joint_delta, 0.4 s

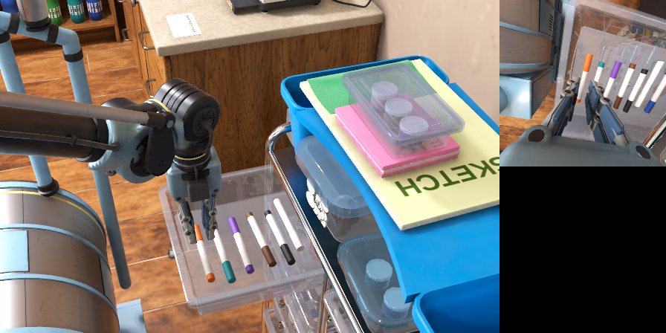R joints -119 -1 125 -1 89 119, 40 398 810, 0 2 -100, 0 100 2, 19. Camera 758 280 1592, -72 21 -67, 29 96 0

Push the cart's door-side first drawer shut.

R406356434436430598500
